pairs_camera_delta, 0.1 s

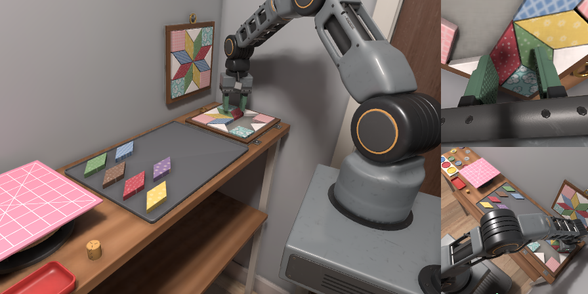R 44 -135 1031, -6 88 46, -98 3 -19, 45. Camera 409, 7 -88 -47

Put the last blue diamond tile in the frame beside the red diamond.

position x=-32 y=+5 z=-35
